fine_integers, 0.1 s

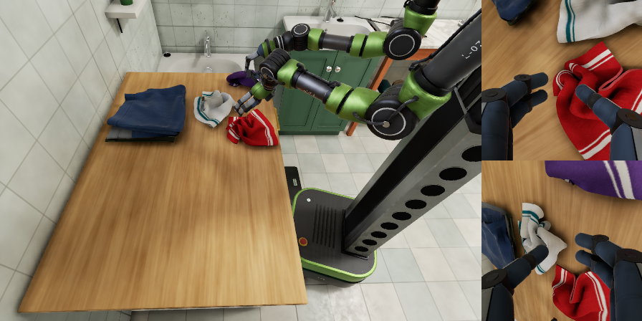R 586 -231 972, 53 16 -84, -75 -37 -54, 31, tips 0 -25 145, 12 24 147, -12 24 147. L 554 7 961, 55 16 -82, -36 -84 -40, 33, tips 0 25 145, 12 -24 146, -12 -24 146. Base. Camera 380 705 1564, 15 -60 -78, -96 -28 3
58554,-23091,97215,-22345,14285,-5143,3145,0,-2467,14541,1152,2405,14684,-1151,2370,14687,55439,728,96107,-26586,6743,-7374,3270,0,2548,14539,1152,-2433,14642,-1151,-2431,14648,0,0,0

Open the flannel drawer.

54191,-23883,96528,-22361,14505,-4847,3175,0,-2465,14522,1151,2394,14690,-1152,2358,14693,53201,1570,95789,-28075,4496,-6487,3200,0,2576,14495,1152,-2431,14561,-1151,-2429,14567,9,2,1
